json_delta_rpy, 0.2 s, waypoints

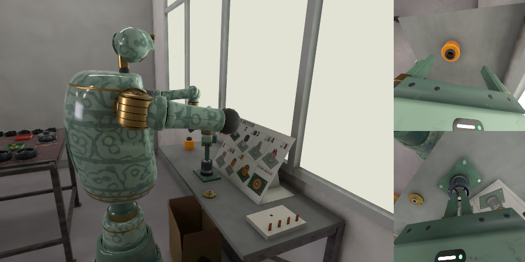R 417 33 961, 0 -1 -100, 50 87 -1, 9. L 498 423 1019, 0 0 -100, 95 -31 0, 110. Base. Camera -45 -941 1404, 37 89 -28, 92 -38 1

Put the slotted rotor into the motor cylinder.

{"right": {"position": {"x": -0.5, "y": 0.5, "z": -1.5}, "rotation": {"roll": 0.0, "pitch": -0.1, "yaw": 0.0}, "grip": 0.00}, "left": {"position": {"x": -0.1, "y": -0.2, "z": 0.2}}, "base": {"forward": -0.1, "left": 0.0, "turn_left": 0.0}}
